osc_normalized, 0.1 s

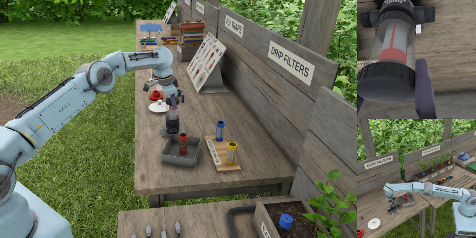R 806 27 145, 16 -14 -98, 62 79 -1, 56. Camera -60 -641 669, 71 51 -49, 59 -81 1

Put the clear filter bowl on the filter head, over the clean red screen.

[0.000, 0.000, 0.000, 0.000, 0.000, 0.000, -0.28]
